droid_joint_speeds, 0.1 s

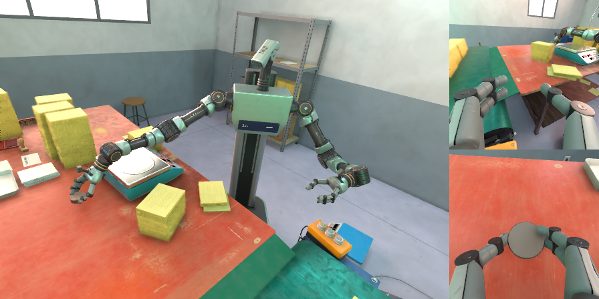R joints 40 50 42 24 -52 100, 587 -800 845, 46 -51 -72, -68 -73 8, 46, tips 0 -31 144, 12 28 146, -12 36 147. L joints 20 34 94 102 -75 28, 575 208 958, 35 -91 -24, -93 -36 0, 54, tips 0 36 146, 12 -35 146, -12 -35 147. Torso joints 603. Camera 1373 -211 1591, -87 2 -50, -2 100 9

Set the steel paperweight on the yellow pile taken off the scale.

[0.00, 0.00, 0.00, 0.00, 0.00, 0.00, 0.75, 0.000, 0.000, 0.000, 0.000, 0.000, 0.000, 0.000, 0.000, 0.000, 0.00, 0.00, 0.00, 0.00, 0.00, 0.00, 0.58, 0.000, 0.000, 0.000, 0.000, 0.000, 0.000, 0.000, 0.000, 0.000, 0.000]
